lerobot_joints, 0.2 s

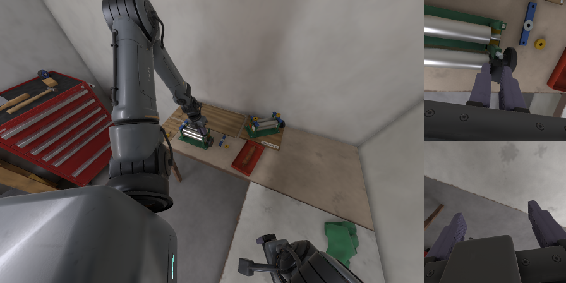R joints 135 0 -119 122 -43 25 -149, 319 24 243, 0 0 -100, 0 -100 0, 94. L joints -1 130 -74 116 3 11 -22, 196 634 129, 25 1 -97, 81 -55 21, 17. Torso joints 644. Base. Head 82 52. Camera 171 74 754, 9 61 -79, 99 -14 0
{"right_j1.pos": 134.9, "right_j2.pos": -0.4, "right_j3.pos": -119.2, "right_j4.pos": 121.7, "right_j5.pos": -42.7, "right_j6.pos": 24.6, "right_j7.pos": -149.3, "right_grip.pos": 100, "left_j1.pos": -0.5, "left_j2.pos": 129.8, "left_j3.pos": -74.0, "left_j4.pos": 116.5, "left_j5.pos": 2.7, "left_j6.pos": 11.0, "left_j7.pos": -22.4, "left_grip.pos": 18, "t1.pos": 643.9, "forward.pos": 0.0, "left.pos": 0.0, "turn_left.pos": 0.0, "pan.pos": 81.7, "tilt.pos": 52.2}

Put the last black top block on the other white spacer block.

{"right_j1.pos": 134.9, "right_j2.pos": -0.4, "right_j3.pos": -119.2, "right_j4.pos": 121.7, "right_j5.pos": -42.7, "right_j6.pos": 24.6, "right_j7.pos": -149.3, "right_grip.pos": 100, "left_j1.pos": -0.6, "left_j2.pos": 129.7, "left_j3.pos": -74.0, "left_j4.pos": 116.4, "left_j5.pos": 2.7, "left_j6.pos": 11.0, "left_j7.pos": -22.4, "left_grip.pos": 0, "t1.pos": 643.9, "forward.pos": 0.0, "left.pos": 0.0, "turn_left.pos": 0.0, "pan.pos": 81.6, "tilt.pos": 52.2}
